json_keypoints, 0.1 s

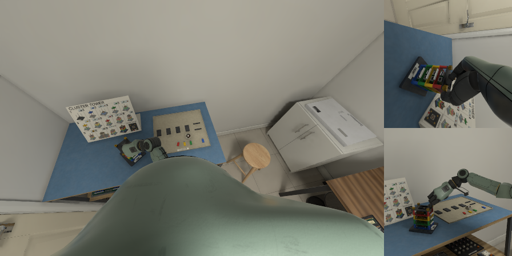R 516 299 156, 68 25 -69, -35 94 0, 13, tips 20 34 149, 20 81 150, 8 51 87, -14 49 79. Base. Camera 97 -14 941, 52 -11 -85, -20 -98 0
{"arm": {"points": [434.6, 268.6, 238.7, 521.5, 283.3, 155.6, 510.0, 314.1, 155.5], "thumb": [19.5, 34.3, 148.8], "index": [20.0, 81.1, 150.4], "middle": [8.4, 51.4, 87.3], "ring": [-13.5, 48.7, 79.5]}, "base": [0.0, 0.0, 0.000]}

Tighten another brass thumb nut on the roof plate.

{"arm": {"points": [435.2, 269.1, 246.1, 521.9, 284.3, 163.0, 510.8, 314.0, 162.9], "thumb": [19.8, 34.0, 148.7], "index": [20.4, 78.6, 150.3], "middle": [7.9, 51.5, 88.3], "ring": [-13.6, 48.9, 79.3]}}
